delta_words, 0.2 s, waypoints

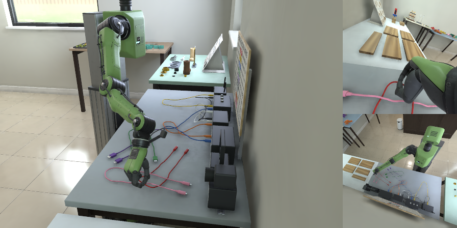R -103 626 774, 21 97 -11, -51 1 -86, 0, tips 18 38 107, 19 50 108, 7 45 62, -10 42 55. Base. Camera 663, 0 41 91, 100 0 0

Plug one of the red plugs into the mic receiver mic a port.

R up 50 away 10 tipaway 7 cw 3 tipleft 5 open 1t501513492i503487491m500500500r500501500 B500500500
